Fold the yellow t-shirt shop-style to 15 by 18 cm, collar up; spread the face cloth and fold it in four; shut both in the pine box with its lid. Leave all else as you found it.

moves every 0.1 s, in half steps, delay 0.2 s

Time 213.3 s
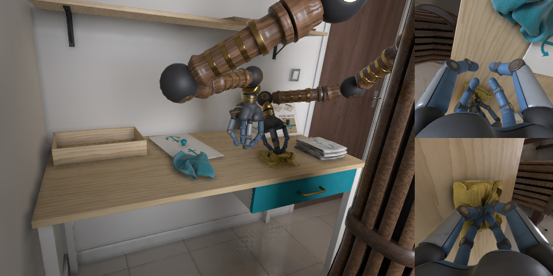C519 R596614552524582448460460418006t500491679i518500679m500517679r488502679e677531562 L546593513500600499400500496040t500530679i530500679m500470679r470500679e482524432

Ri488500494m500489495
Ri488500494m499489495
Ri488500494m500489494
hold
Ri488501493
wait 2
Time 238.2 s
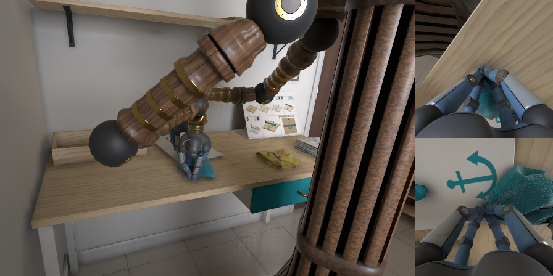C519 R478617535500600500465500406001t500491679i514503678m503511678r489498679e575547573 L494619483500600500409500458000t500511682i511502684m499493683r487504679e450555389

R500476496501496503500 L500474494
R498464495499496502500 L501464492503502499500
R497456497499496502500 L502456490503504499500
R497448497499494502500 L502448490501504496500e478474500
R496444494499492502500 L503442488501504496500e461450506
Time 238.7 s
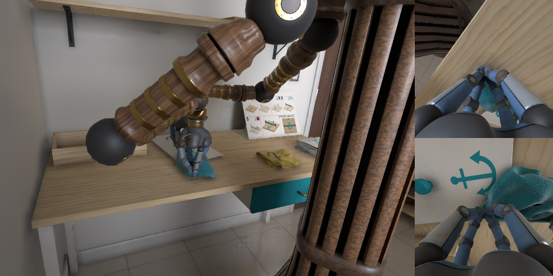C519 R477611534498600499467499405000t500491679i514503678m503511678r489498679e575545574 L494613482501600501408502460000t500511682i511502684m499493683r487504679e449554388

R494442493499492502500 L501438486501504496500e463450502
R493440495499492502500 L501436487502506494500e463448501
R491438494499490504500 L501436487503506493500e460440499
R492438493500488504500 L500436485503506493500e468450494
R490438492500488504500 L498436484503508493500
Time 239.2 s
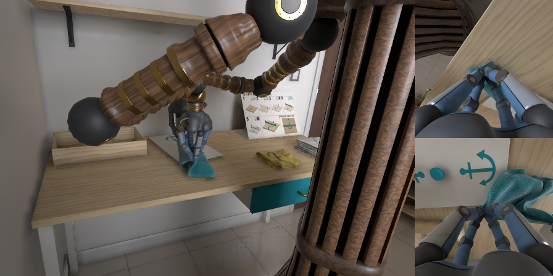C519 R476595533496600498475497403000t500491679i514503678m503511678r489498679e572539578 L495596480505600504407506465000t500511682i510502684m499493683r487504679e440543388

R488438491499488504500e479462515 L498438484503508493500
R488438491499488504500e475438525 L496438483503506493500
R487438490500490504500e475432527 L496438483502506494500e477456487
R487438490501490503500e474448516 L494438483502508494500e466434487
R485438490499488502500i463496472e473462509 L494438483503508493500e475446482
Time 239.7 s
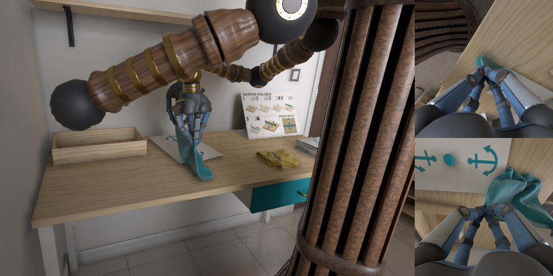C519 R472578531492600497487496401000t500491679i514504678m503511678r489498679e568528583 L494578476512599507405513471000t500511682i510502684m499493683r487504679e434533385

R483438489499488504500 L492438482503508493500e485468477
R483438489500488504500 L492438482503508493500e489476479
R483438489500488504500 L490440481503506493500
R483440489499490504500e474450507 L490442481502506494500
R482446491499492504500e480430514 L492448482502506494500
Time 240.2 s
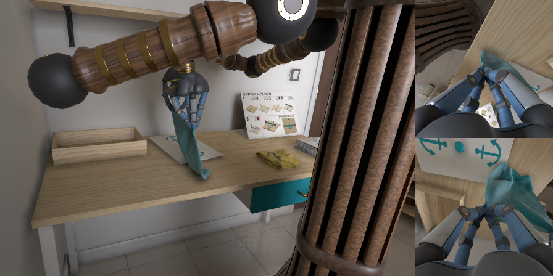C519 R468561528489599496498496400000t500491679i514504678m503511678r489499679e561517586 L491561472518598509404519479000t500511682i510502684m499493683r487504679e428520380

R485454494499492502500e480446507 L493454484502506494500
R487462495501494503500e484470502 L494464487
R489470496501496503500e486484499 L497472490500504496500
R493480497499498502500e490492498 L499482491
R496488500499498502500e497492501 L500490494
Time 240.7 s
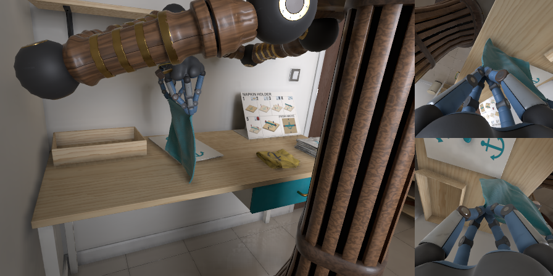C519 R464548525487599495507496400000t500491679i514504678m503511678r489499679e555503587 L489548469522597511404524484000t500511682i510502684m499493683r487504679e426515375

Re498498499
hold
hold
hold
hold
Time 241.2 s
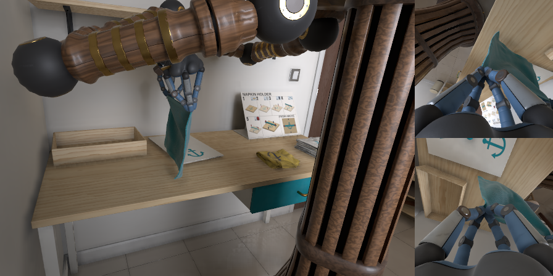C519 R463546524487599494509495401000t500491679i514504678m503511678r489499679e554502587 L488546468523597511404525485000t500511682i510502684m499493683r487504679e426513375

hold
hold
hold
L504500495500500500500
hold
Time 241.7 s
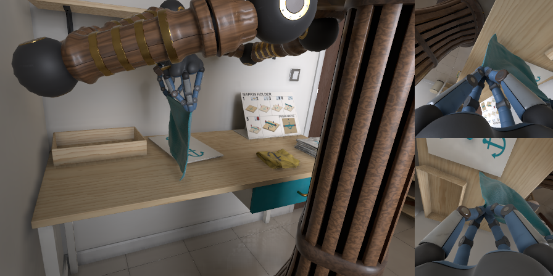C519 R463546524487599494509495401000t500491679i514504678m503511678r489499679e554502587 L488546468523597511404525485000t500511682i510502684m499493683r487504679e426513375

hold
L501502496
hold
hold
hold
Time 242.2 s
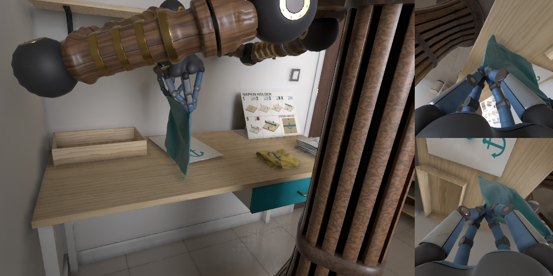C519 R463546524487599494509495401000t500491679i514504678m503511678r489499679e554502587 L488546468523597511404525485000t500511682i510502684m499493683r487504679e426514374

hold
hold
hold
hold
hold
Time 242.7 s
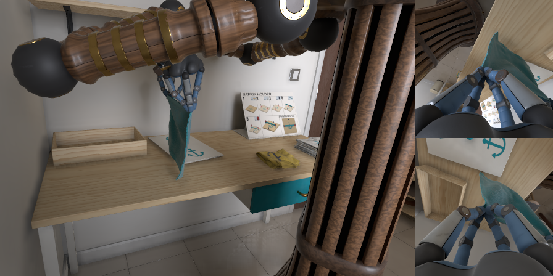C519 R463546524487599494509495401000t500491679i514504678m503511678r489499679e554502587 L488546468523597511404525485000t500511682i510502684m499493683r487504679e426514374

hold
hold
hold
hold
hold
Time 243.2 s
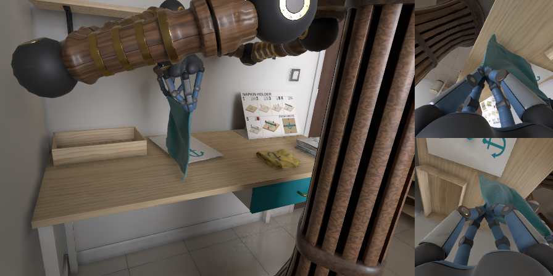C519 R463546524487599494509495401000t500491679i514504678m503511678r489499679e554502587 L488546468523597511404525485000t500511682i510502684m499493683r487504679e426514374

hold
hold
hold
hold
hold
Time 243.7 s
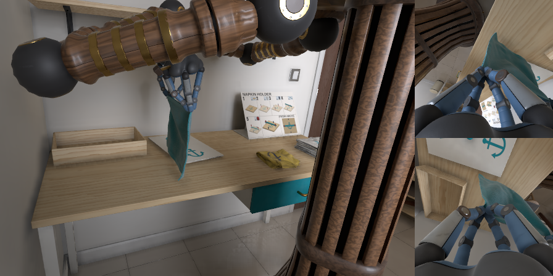C519 R463546524487599494509495401000t500491679i514504678m503511678r489499679e554502587 L488546468523597511404525485000t500511682i510502684m499493683r487504679e426514374

hold
hold
hold
hold
hold
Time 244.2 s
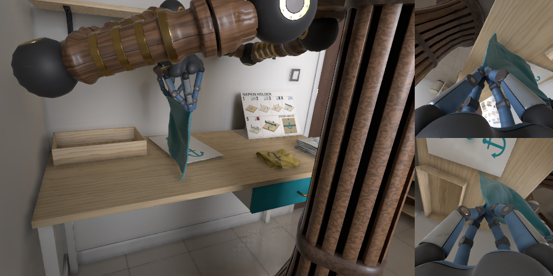C519 R463546524487599494509495401000t500491679i514504678m503511678r489499679e554502587 L488546468523597511404525485000t500511682i510502684m499493683r487504679e426514374

hold
hold
hold
hold
R496506499 L500504496
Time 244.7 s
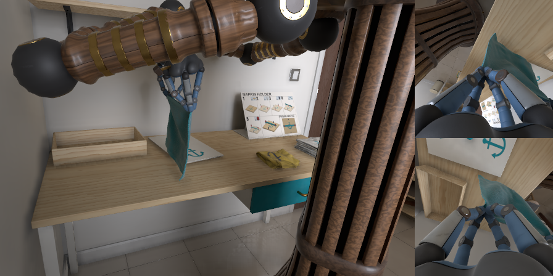C519 R463546524487599494509495401000t500491679i514504678m503511678r489499679e554502587 L488546468523597511404525485000t500511682i510502684m499493683r487504679e426514374

R491516494 L495508491
R483530489501500498500 L486512486497502501500
R477540482 L479518483497502503500
R469542479503500499500 L469522481497502503500e498486467
R463540479503498499500 L464522477499502504500e494464455
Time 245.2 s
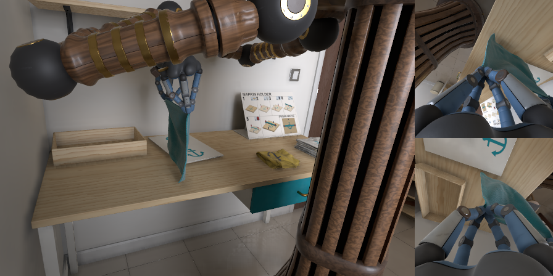C519 R460551522488599494510495401000t500491679i514504678m503511678r489499679e552504586 L486548467523597511404524486000t500511682i510502684m499493683r487504679e426514372

R457534479503498499500 L458520475499502504500e498474450
R455530478503496499500 L453522473498502506500e505494455
R455528478503496499500 L451524472498502506500e509504456
R455530478503496499500 L450526474498502506500e510508459
R454528480503496499500 L452528475498504506500e510506463
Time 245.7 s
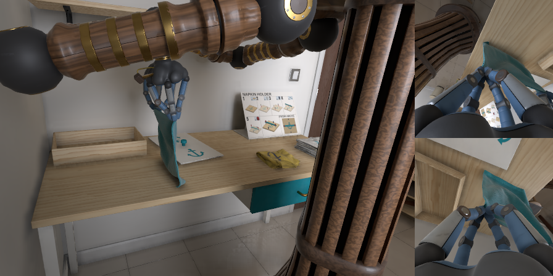C519 R449560516490599495513496401000t500491679i514504678m503511678r489499679e541507580 L474554460519598509403520488000t500511682i510502684m499493683r487504679e426510361

R453530482503496499500 L454530475498504506500e509504465
R456530481503496499500 L456530476498502506500
R460532482503496499500 L456534476497502507500
R461534485502496501500 L457536477498504506500
R463534485502498501500e465506469 L459536479498504506500
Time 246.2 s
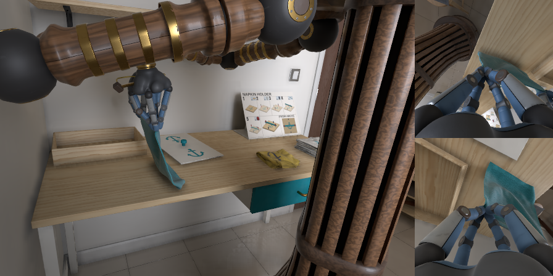C519 R437568509493600497518498402000t500491679i514504678m503511678r489499679e528508572 L461562454516599507402516490000t500511682i510502684m499493683r487504679e429511350

R464534488502498501500e467504470 L460536480
R468532489502498501500 L464536482498500506500
R480526492502498501500 L474528485
R488516497 L487518490499502504500
R495508502 L495508496
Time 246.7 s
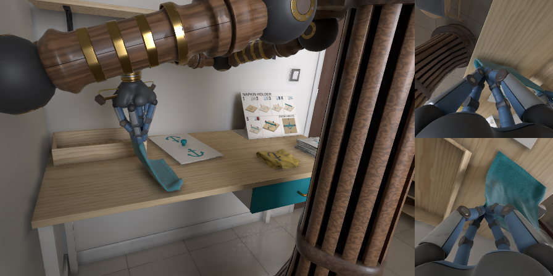C519 R427577505494600497521499402000t500491679i514504678m503511678r489499679e519509564 L449571448512599505401512493000t500511682i510502684m498493683r487504679e433513342

hold
R504502506500500500500
hold
hold
hold
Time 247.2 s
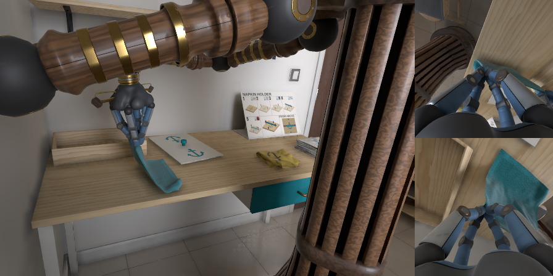C519 R426579504494600497522499402000t500491679i514504678m503511678r489499679e518510562 L448573448511599505401511494000t500511682i510502684m498493683r487504679e434514341

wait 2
R499504502 L498504499
R494508500 L493508497
R486516497 L483516493499500502500
R479524494503498499500 L474524490
R473530492503496499500 L466532487499500504500
R470534488 L463538485498502506500
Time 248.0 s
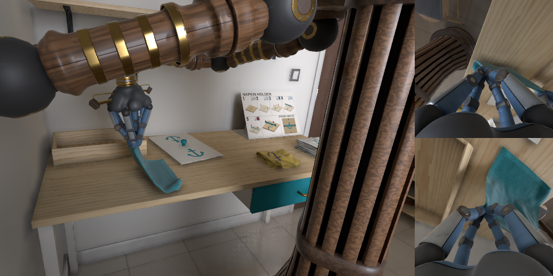C519 R423580503494600497522499402000t500491679i514504678m503511678r489499679e516511560 L445575447511599505401511494000t500511682i510502684m498493683r487504679e434514340

R468536488500496500500 L461542485498502506500
R468534488503496499500 L463542485498502506500
R468534488503496499500 L465542484
R471538486e471506459 L466544482498502506500
R473538487502496501500 L465546484498502506500
